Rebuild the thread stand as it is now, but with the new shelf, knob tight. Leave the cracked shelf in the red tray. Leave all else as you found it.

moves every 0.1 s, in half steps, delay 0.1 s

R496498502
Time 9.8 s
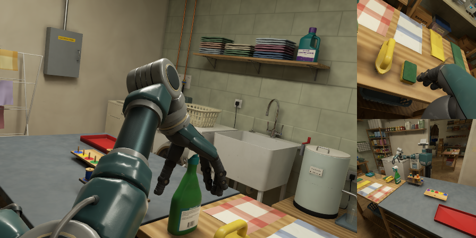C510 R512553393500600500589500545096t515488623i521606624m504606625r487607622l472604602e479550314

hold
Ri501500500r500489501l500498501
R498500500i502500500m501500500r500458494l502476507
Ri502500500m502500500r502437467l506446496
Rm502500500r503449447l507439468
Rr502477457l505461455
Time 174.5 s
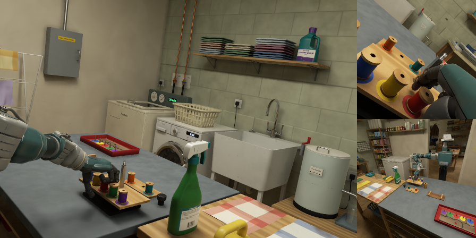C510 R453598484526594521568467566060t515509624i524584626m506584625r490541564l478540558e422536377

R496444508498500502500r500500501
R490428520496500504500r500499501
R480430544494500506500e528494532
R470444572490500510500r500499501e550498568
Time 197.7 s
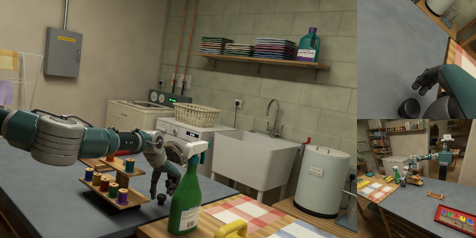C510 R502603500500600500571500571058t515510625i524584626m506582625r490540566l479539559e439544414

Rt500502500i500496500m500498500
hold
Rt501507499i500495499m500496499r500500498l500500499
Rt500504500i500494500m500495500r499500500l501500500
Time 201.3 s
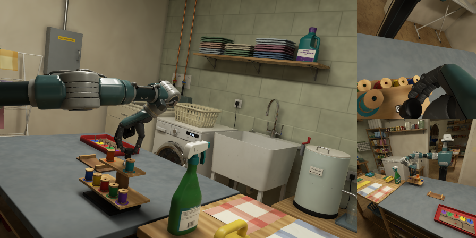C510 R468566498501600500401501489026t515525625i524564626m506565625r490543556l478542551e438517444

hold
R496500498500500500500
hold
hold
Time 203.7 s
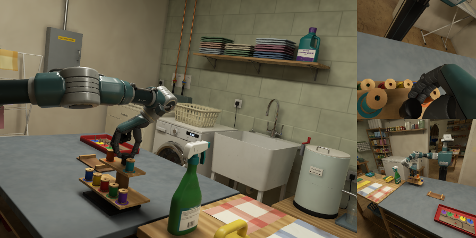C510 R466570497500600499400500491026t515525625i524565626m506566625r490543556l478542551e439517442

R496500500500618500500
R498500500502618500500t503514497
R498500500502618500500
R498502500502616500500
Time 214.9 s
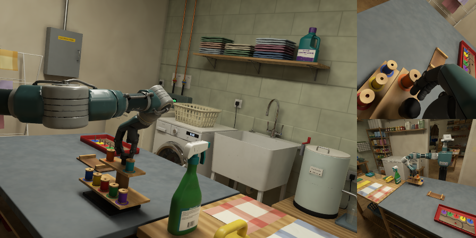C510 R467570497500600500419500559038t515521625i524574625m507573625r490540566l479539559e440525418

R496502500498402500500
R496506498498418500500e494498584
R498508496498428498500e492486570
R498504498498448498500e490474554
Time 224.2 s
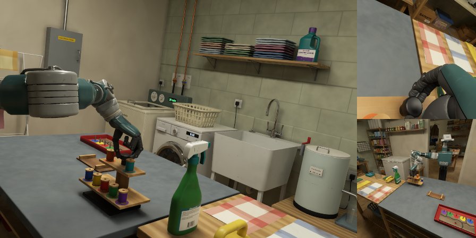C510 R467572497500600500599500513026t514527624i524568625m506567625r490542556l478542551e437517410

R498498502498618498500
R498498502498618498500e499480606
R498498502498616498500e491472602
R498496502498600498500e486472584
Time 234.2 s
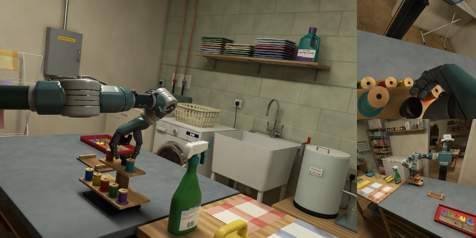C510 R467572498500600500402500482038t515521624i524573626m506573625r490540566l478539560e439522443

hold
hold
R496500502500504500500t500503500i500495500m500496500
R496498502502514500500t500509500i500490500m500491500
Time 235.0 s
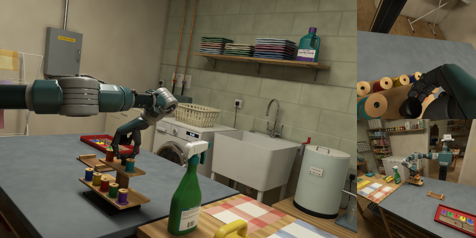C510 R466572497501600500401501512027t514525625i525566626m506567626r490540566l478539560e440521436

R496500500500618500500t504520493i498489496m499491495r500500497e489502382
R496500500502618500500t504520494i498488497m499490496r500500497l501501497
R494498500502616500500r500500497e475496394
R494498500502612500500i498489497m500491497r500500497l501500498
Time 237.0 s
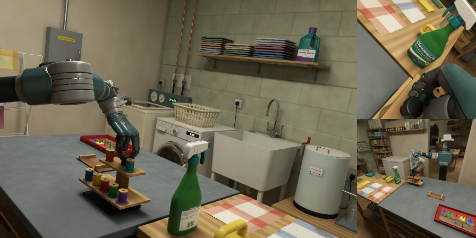C510 R467572497500600501586501449025t515527624i524567626m506567625r490542556l478542551e438513430

R496496502498568500500
hold
hold
hold
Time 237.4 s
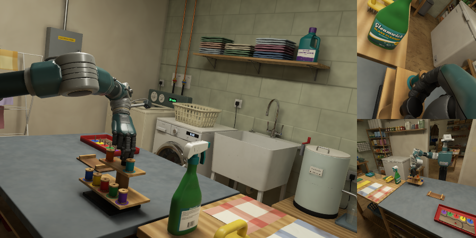C510 R466572498500600500541500409025t515527624i524567626m506567625r490542556l478542551e437509441

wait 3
R498494500
hold
hold
R496494500500498498500t502513497i499491498m500493498
R496492500500488498500t501504499i500497499m500498499
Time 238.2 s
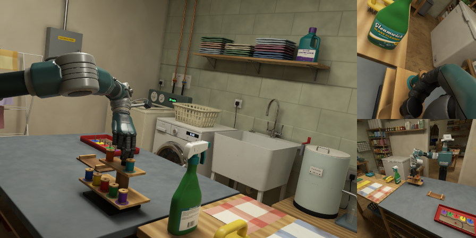C510 R466572498500600500542500409025t515527624i524567626m506567625r490542556l478542551e437509442

R496488500500450500500t500499500i500501500m500501500
R498484500500410500500t500499500i500501500m500501500e500484436
R496488500500388500500t499498500i500502500m500502500e500488414
R496496500500384500500t499497500i500503500m500502500e497500402
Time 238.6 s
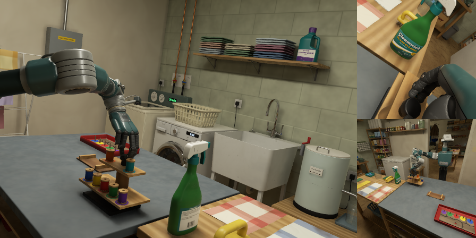C510 R467570498500600500568500427028t516525624i524568626m506569626r490542556l478542551e437507435

R496502500500384500500t499496500i500505500m500504500r500499502l500499501
R496500500500384500500i499504500r500499504l500499504
R496500500500384500500l500499503e487536390
R496500500500386500500r500499506l501499505
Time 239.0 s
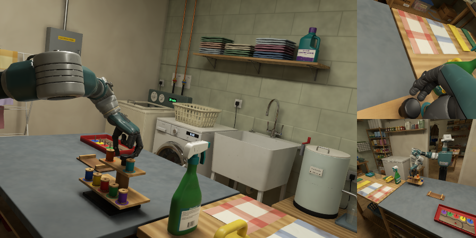C510 R466570498500600500600500509037t515522624i524573626m506573626r490541559l478541553e436509415

R496500500502392500500t500499501
R496500500502398500500r500499505l500500503
R498500500502406500500t500499500r500500502l500500502
R500500498500410500500r500500502e496518482
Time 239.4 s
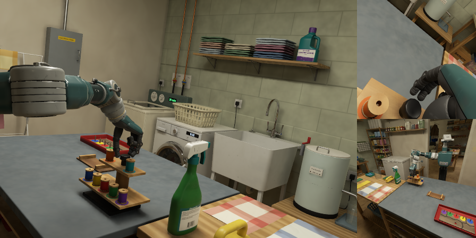C510 R466570498501600500567500574038t515520625i524574626m506573626r490540565l478540557e433517399

R500498498500414502500
R500498500500412500500l501500501e508522510
R498500500500410500500
R498500498500404500500l501499501
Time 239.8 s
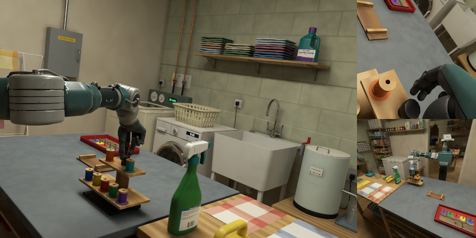C510 R467570497500600499520501598038t515520624i524574626m506573626r490540566l478540559e433520397

R496498500500396500500
R496500500500390500500
R496500500500386500500
R498498500500384500500e521502616
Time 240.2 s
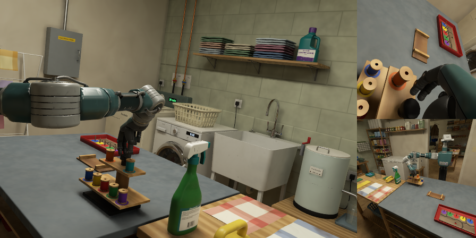C510 R467570497500600500444501583038t515520624i524574626m506573626r490540566l479539560e438523409

R498498500500382500500
R496500500500384500500e503496622
R496506498498392498500
R498508498498404498500e490492594
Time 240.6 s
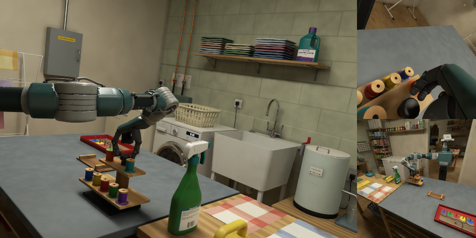C510 R467570498500600501404499526038t515520624i524574626m506573626r490540566l479539560e440523432

R498508498498436498500e490488562
R498502498498472498500
hold
hold
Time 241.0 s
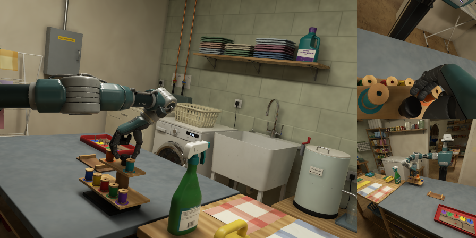C510 R467572498500600501402500480038t515520624i524574626m506573626r490540566l479539560e439521444

hold
hold
hold
R494500500
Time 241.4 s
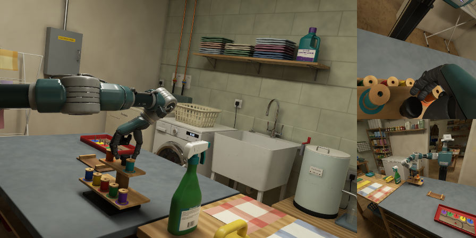C510 R467572497500600500402500480038t515520624i524574626m506573626r490540566l479539560e439521444

hold
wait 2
R498500498500502500500t500505500i500494500m501494500
R498500496500512500500t500511500i500488500m501489500
R496500498500550500500t500512500i500488500m500489500
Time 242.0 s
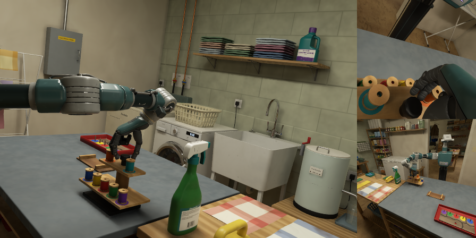C510 R467572497500600500402500480038t515520624i524573626m506573626r490540566l479539560e439521444

R496498498500590500500t500507500i500498499m500498499
R498500498500612500500t501508498i499496498m499496497r500500499l500500499e505502400
R498500498500616500500t503516495i498492497m499492496r500500497l500500497
R496500500500616500500t504520493i498488497m499487495l501500497
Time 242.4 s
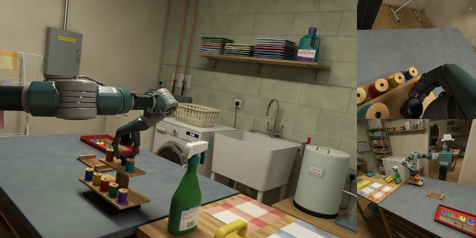C510 R467572497500600499405500531027t513526625i524567626m506568626r490540566l479539559e440522430

R496498500502618500500r500500497e481500384
R496498500502616498500t504521493i498487496m500486495r500500497l501501497
R496498500502612498500
R496498502502602498500r500500497l500500498e476496430
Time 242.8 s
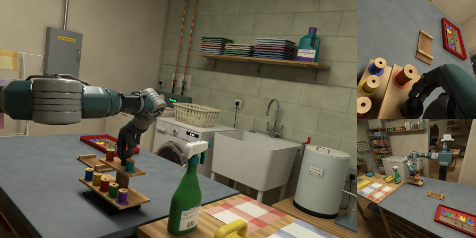C510 R467572497500600499448501585025t514527624i524566626m506567626r490540563l479539556e437522408

R496498500502594500500r500500497l500500498
R496498500500588500500
R498498500500588500500t508522494i498489497r500501497l500501498
R498498500500476498500
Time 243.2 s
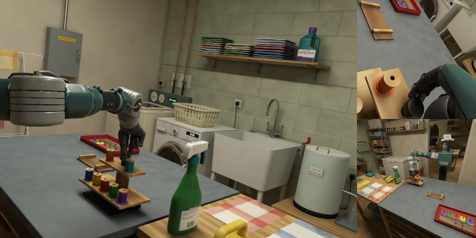C510 R466572497499600500522500598025t510526624i524565625m507567626r490540559l479540553e433521397

Rt512522494l500501499
R498498498502444500500
Rt507522493r500501499l500501499
hold
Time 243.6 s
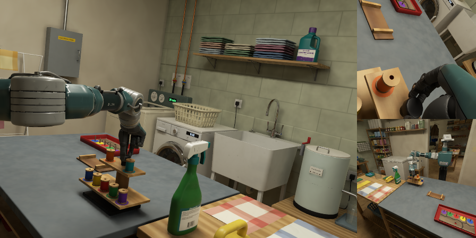C510 R467572497500600500512500599025t517526624i524566626m506566626r490541557l478541552e433521397

Rt504530489i498483494m499485493r500502499
R494498500t505539483i497478492m499480491
R494496500500506500500r499501500
R494496500500520500500t505539482i497478492m500479490
R494496500500532500500
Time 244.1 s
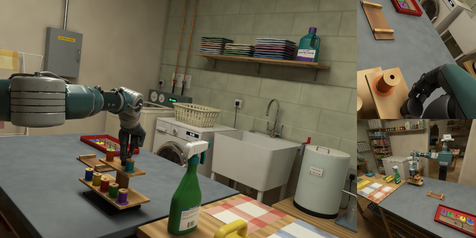C510 R467572497500600500514500599024t515527624i524566626m505566626r490543556l478542551e433521397

R494496500500538500500
R496498500500538500500
R496498500500540500500
R496496500500540500500t512539482m499477490e498488500
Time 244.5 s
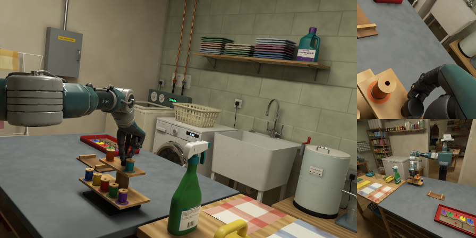C510 R466572497500600500538500593023t510527624i525564625m506567626r490543556l478542551e433521396

R496496500500540500500
R498496498500540498500t516539482m498476489
R498498498500540500500
R496498498498540500500t519540481
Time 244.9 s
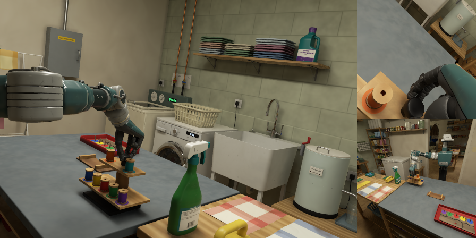C510 R466572498500600501561499579023t507528623i526563625m507568626r490543556l478542551e432519396

R498496498498540500500
R498496498498534500500
R496496498500522500500t521540481i495480492
hold
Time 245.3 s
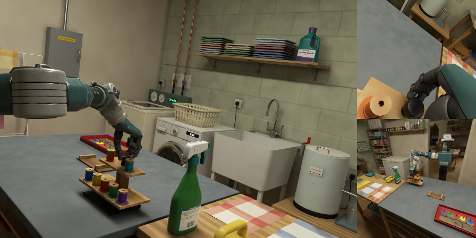C510 R466572498500600501578500563022t507528623i526563625m507568626r490543556l478542551e433518398

hold
R496498500500500500500t522540480
hold
hold
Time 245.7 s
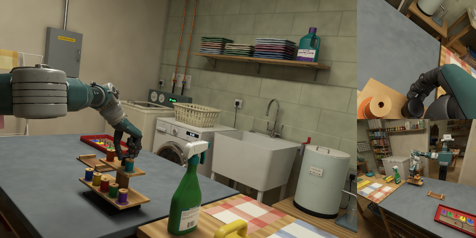C510 R466572498500600501578499563022t508528623i526563625m507568626r490543556l478542551e433518399

Ri494479491m499475488
Rt520539482m499476489
R496498500498498500500t511520495i497490497m498488496
R494498498498488500500t499500500i501500500m496500500
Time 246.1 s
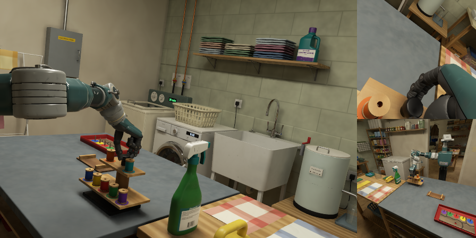C510 R467572497500600501578499563023t509528624i526563625m510567626r490543556l478542551e433518398

R494496498498486500500t499499500i500501500m497501500
Ri500502500m499501500
R496482498t500499500i499501500m499501500
R496458498500500500500t500497499i500502499m500502499
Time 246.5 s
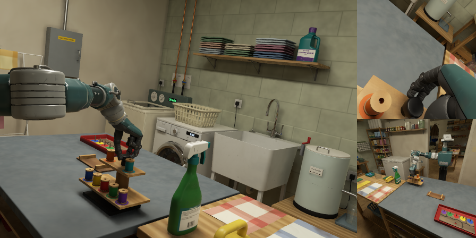C510 R466572497500600500573500568028t508526624i527566626m507571627r490543556l478542551e433518398

R486434492t503492500i499508499m500507499r500499504l500499501
R470422484t505488501i498514500m500512499l501498505
R450420474t506486501i498516500m500514499r501497504l500499504
R436426466i498510500m500508499r500499505l500499503e482492468
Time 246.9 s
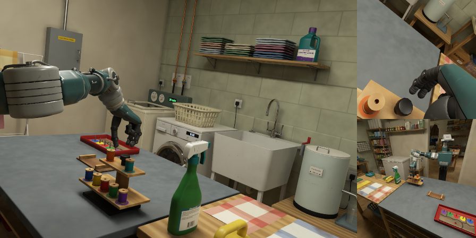C510 R464561496500600500573500568042t510519624i526574625m507577626r490542559l478540552e432517396

R438440466m500502500r500499505l500500502
R450454472t501498500r500501503
R468474484r500500502l501500502
R484488494t501500500
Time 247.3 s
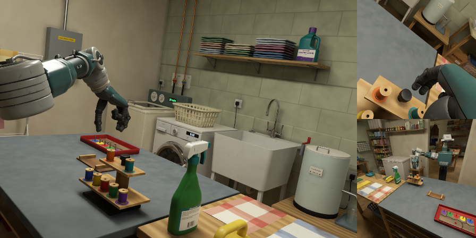C510 R452547489500600500573499568060t514509624i524584625m507584625r490540565l478540556e429516390

Rr500500501l500500502
Rr500500501l500500502
hold
hold
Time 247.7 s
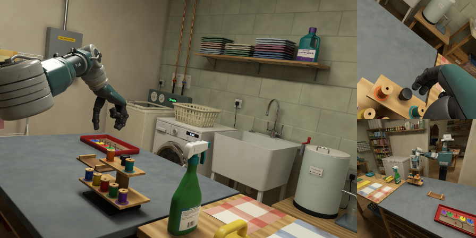C510 R451547488500600500573500568060t515509624i524584625m507584625r490540566l478539559e428516390

hold
hold
hold
hold
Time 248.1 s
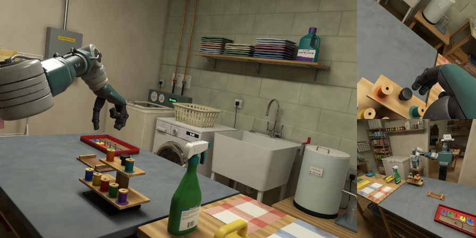C510 R451547488500600500573500568060t515509624i524584625m507584625r490540566l478539559e428516390

hold
hold
hold
hold
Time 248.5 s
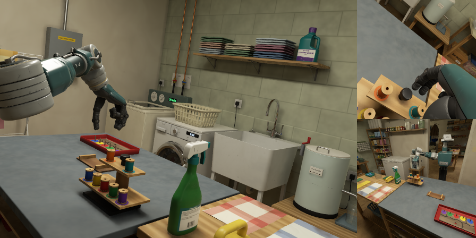C510 R451547488500600500573500568060t515509624i524584625m507584625r490540566l478539559e428516390

done
